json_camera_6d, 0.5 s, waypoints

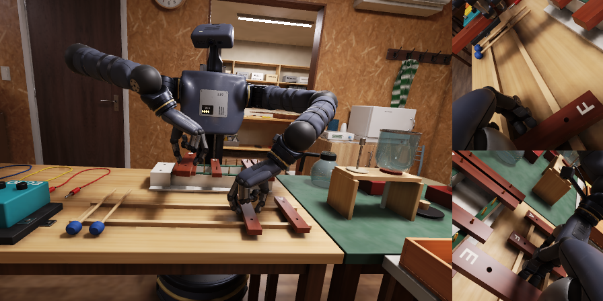R -103 23 592, -7 98 21, 100 5 8, 26, tips 15 27 124, 24 68 125, 6 68 126, -10 40 58, -21 40 53. L 57 148 566, -7 98 20, 99 5 10, 36, tips 14 -22 124, 24 -72 125, 6 -73 126, -10 -40 66, -22 -39 60. Camera 287, 7 -98 -21
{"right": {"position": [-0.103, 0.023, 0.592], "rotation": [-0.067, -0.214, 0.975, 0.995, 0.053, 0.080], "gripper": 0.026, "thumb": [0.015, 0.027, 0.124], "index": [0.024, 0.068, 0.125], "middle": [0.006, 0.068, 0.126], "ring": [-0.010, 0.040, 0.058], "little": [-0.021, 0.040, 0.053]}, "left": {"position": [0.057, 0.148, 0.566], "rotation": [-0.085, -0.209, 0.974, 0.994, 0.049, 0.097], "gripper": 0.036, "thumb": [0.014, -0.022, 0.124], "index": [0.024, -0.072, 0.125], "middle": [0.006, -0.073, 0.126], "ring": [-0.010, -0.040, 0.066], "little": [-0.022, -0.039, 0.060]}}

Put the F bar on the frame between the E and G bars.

{"right": {"position": [-0.008, 0.007, 0.700], "rotation": [-0.087, -0.221, 0.971, 0.994, 0.042, 0.098], "gripper": 0.012, "thumb": [0.016, 0.043, 0.120], "index": [0.023, 0.060, 0.124], "middle": [0.006, 0.059, 0.123], "ring": [-0.010, 0.043, 0.056], "little": [-0.021, 0.041, 0.051]}, "left": {"position": [0.057, 0.148, 0.566], "rotation": [-0.085, -0.209, 0.974, 0.994, 0.049, 0.097], "gripper": 0.036, "thumb": [0.015, -0.021, 0.125], "index": [0.024, -0.072, 0.125], "middle": [0.006, -0.073, 0.126], "ring": [-0.010, -0.040, 0.066], "little": [-0.021, -0.039, 0.060]}}
